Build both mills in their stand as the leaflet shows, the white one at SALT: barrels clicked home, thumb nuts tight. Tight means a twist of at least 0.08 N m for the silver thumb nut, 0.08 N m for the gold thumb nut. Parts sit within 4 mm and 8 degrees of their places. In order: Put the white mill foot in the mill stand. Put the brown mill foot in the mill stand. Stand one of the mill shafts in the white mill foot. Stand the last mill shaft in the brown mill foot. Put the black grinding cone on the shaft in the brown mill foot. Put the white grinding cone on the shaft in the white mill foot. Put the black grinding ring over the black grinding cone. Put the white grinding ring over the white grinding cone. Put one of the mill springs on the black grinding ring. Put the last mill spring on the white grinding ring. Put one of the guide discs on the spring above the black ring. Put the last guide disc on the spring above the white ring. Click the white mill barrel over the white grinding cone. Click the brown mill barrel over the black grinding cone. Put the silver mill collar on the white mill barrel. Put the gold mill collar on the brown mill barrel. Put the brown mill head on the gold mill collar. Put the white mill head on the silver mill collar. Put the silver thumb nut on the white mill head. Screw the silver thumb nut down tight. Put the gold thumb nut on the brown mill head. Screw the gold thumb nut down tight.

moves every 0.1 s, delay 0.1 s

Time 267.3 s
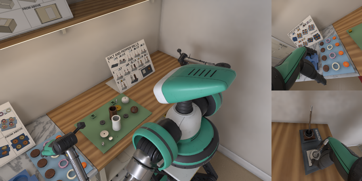C541 R594742593475593529595516528020t515522624i515569625m507545563r490543556l478542551e630679503 L412696368499600500588501453096t515512623i521394624m504394625r487393622l472396602e470713316

R496504500503500489500
R497503500
R499502500501500498500
hold
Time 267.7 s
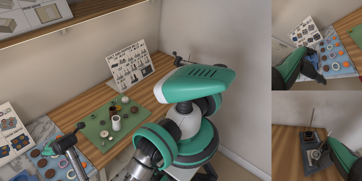C541 R593743593489594533596501529020t515522624i515569625m507545563r490543556l478542551e627682505 L412696368499600500588501453096t515512623i521394624m504394625r487393622l472396602e470713316

hold
hold
R499497500t503519496
R500492500499500500500
